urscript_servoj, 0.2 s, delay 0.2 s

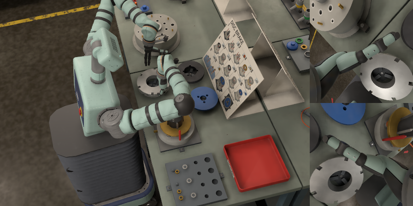R joints 117 45 -84 116 -85 85 -29, 352 31 976, -21 69 -70, -8 -72 -69, 75, tips 101 3 42, 18 89 104, 3 92 105. L joints 114 85 -91 132 -86 93 -56, 351 167 977, -20 -69 -69, 10 -72 69, 76, tips 101 -3 42, 18 -91 103, 3 -92 105. Torso joints 182. Base. Camera 66 -1219 2545, 12 58 -80, 95 -29 -7
servoj([2.0412, 0.7904, -1.4722, 2.0239, -1.4763, 1.4825, -0.5116]) # right
rq_move(18) # right
set_thumb([0.101, 0.003, 0.042]) # right
set_index([0.018, 0.089, 0.104]) # right
set_middle([0.003, 0.092, 0.105]) # right
servoj([1.9893, 1.4776, -1.5922, 2.3018, -1.5006, 1.6189, -0.9734]) # left
rq_move(15) # left
set_thumb([0.101, -0.003, 0.042]) # left
set_index([0.018, -0.091, 0.103]) # left
set_middle([0.003, -0.092, 0.105]) # left
set_torso([0.182])
set_base([0.000, 0.000, 0.0000])

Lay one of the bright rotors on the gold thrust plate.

servoj([2.0048, 0.7481, -1.4979, 2.0234, -1.5174, 1.4342, -0.4679]) # right
set_thumb([0.100, 0.003, 0.043]) # right
set_index([0.018, 0.092, 0.103]) # right
servoj([1.9350, 1.4352, -1.6027, 2.3202, -1.5362, 1.5448, -0.9042]) # left
rq_move(16) # left
set_thumb([0.101, -0.004, 0.042]) # left
set_index([0.019, -0.090, 0.104]) # left
set_base([0.000, 0.000, 0.0001])
